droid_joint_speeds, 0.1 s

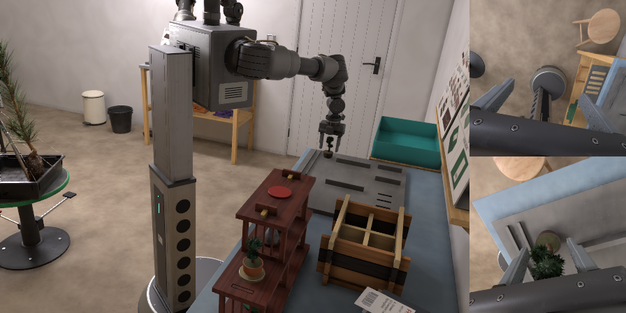R joints 83 1 -123 52 -59 14 -64, 618 -117 66, -1 0 -100, 51 -86 -1, 64. L joints 149 55 -123 136 -80 34 -166, 360 360 424, 0 0 -100, 50 -87 0, 110. Torso joints 882. Base. Camera -647 -1294 732, 49 77 -40, 85 -52 4

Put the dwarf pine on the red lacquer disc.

[-0.09, -0.05, -0.05, -0.15, 0.06, 0.04, -0.06, 0.42, 0.00, -0.01, 0.00, 0.00, 0.00, 0.00, 0.01, 0.00, 0.000, 0.000, 0.000, 0.00]
